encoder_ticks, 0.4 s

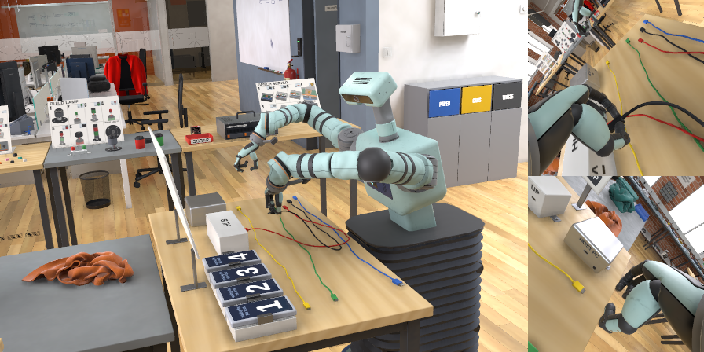R joints 90 103 -65 124 102 -75 71, 501 -330 130, 0 0 -100, 100 0 0, 14, tips 14 21 90, 14 58 91, 5 37 63. L joints 114 64 -91 102 139 -55 -14, 519 72 99, -1 1 -100, -18 98 1, 2, tips 15 -28 90, 16 -49 92, 6 -38 52. Torso joints 158. Base. Camera 978 1626 696, -26 -93 -28, -96 28 -5
3077,3225,1309,3455,3210,1196,2853,14,14,21,90,14,58,91,5,37,63,3344,2778,1010,3207,3624,1421,1891,2,15,-28,90,16,-49,92,6,-38,52,158,0,0,2048

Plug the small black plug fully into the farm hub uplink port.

3075,3224,1308,3455,3208,1199,2853,15,14,20,90,14,58,91,5,37,63,3338,2573,1041,3058,3652,1397,1841,0,18,-44,81,18,-33,81,6,-38,52,159,0,0,2048
